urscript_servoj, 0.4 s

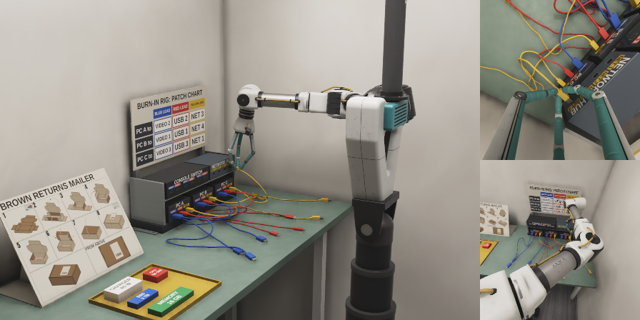R joints 77 48 -74 66 77 -81 6, 719 -463 146, 18 2 -98, 97 18 18, 10, tips 0 -11 201, 13 5 201, -10 2 202. Torso joints 417. Base. Camera -510 1583 781, 50 -83 -25, -86 -51 0
servoj([1.3486, 0.8442, -1.2982, 1.1572, 1.3487, -1.4192, 0.1052])
rq_move(240)
set_thumb([0.000, -0.011, 0.201])
set_index([0.013, 0.005, 0.201])
set_middle([-0.010, 0.002, 0.202])
set_torso([0.417])
set_base([0.000, 0.000, 0.0000])

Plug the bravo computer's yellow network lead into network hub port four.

servoj([1.3519, 0.8341, -1.2979, 1.1380, 1.3517, -1.4210, 0.0885])
rq_move(244)
set_thumb([0.000, 0.002, 0.196])
set_index([-0.012, 0.002, 0.192])
set_middle([0.012, 0.011, 0.194])
